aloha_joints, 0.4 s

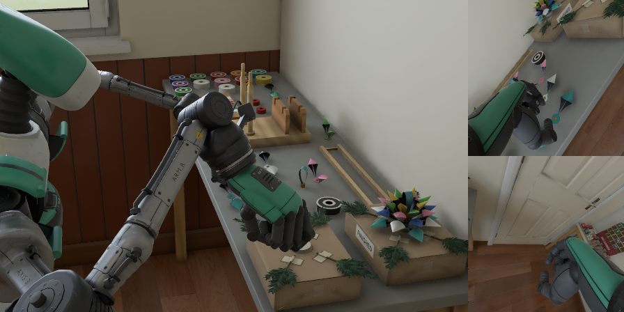R joints 111 74 -65 123 70 -110 75, 472 -326 253, 0 0 -100, 80 -60 0, 5, tips 18 33 106, 18 61 108, 7 43 74, -10 40 66, -22 39 59. L joints 125 79 -121 112 80 -40 14, 547 307 32, 3 0 -100, -92 38 -3, 15, tips 17 -26 106, 17 -69 107, 6 -43 75, -10 -40 66, -22 -39 59. Torso joints 151. Base. Camera 234 -1103 774, 20 89 -42, 98 -22 0
[2.175, 1.382, -2.115, 1.947, 1.392, -0.701, 0.241, 0.16, 0.017, -0.026, 0.106, 0.017, -0.069, 0.107, 0.006, -0.043, 0.075, -0.010, -0.040, 0.066, -0.022, -0.039, 0.059, 1.934, 1.299, -1.134, 2.151, 1.228, -1.917, 1.309, 0.05, 0.018, 0.033, 0.106, 0.018, 0.061, 0.108, 0.007, 0.043, 0.074, -0.010, 0.040, 0.066, -0.022, 0.039, 0.059, 0.151, 0.000, 0.000, 0.000]

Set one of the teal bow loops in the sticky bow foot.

[2.113, 1.376, -2.135, 1.941, 1.312, -0.635, 0.303, 0.16, 0.017, -0.025, 0.107, 0.017, -0.069, 0.107, 0.006, -0.043, 0.075, -0.010, -0.040, 0.066, -0.021, -0.039, 0.059, 1.934, 1.299, -1.134, 2.151, 1.228, -1.916, 1.308, 0.05, 0.018, 0.033, 0.106, 0.017, 0.062, 0.108, 0.007, 0.044, 0.073, -0.010, 0.040, 0.066, -0.021, 0.040, 0.059, 0.151, 0.000, 0.000, 0.000]
